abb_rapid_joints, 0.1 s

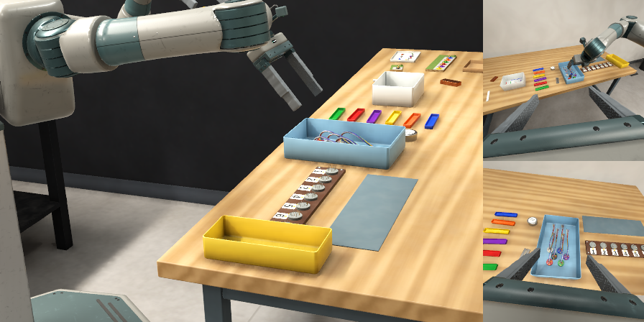R joints 104 54 -104 122 -118 106 122, 597 -415 940, 34 -54 -77, -85 -53 -1, 118. L joints 67 22 -27 120 -99 90 17, 564 -4 1121, 27 -80 -54, -92 -38 11, 128. Torso joints 599. Camera -455 -1968 1492, 45 82 -35, 86 -50 -5
T_ROB_R: MoveAbsJ [104.5,54.0,-104.3,121.9,-117.9,105.7,122.0], vmax, fine, tool0;
T_ROB_R: g_MoveTo 117.7;
T_ROB_L: MoveAbsJ [66.5,22.1,-27.2,119.9,-98.6,89.7,16.6], vmax, fine, tool0;
T_ROB_L: g_MoveTo 128.0;
Set_torso [598.9];

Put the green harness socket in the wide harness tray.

T_ROB_R: MoveAbsJ [109.8,52.3,-107.3,122.6,-113.5,106.4,124.1], vmax, fine, tool0;
T_ROB_R: g_MoveTo 128.0;
T_ROB_L: MoveAbsJ [66.6,22.0,-27.2,119.8,-98.6,89.7,16.6], vmax, fine, tool0;
Set_torso [597.8];
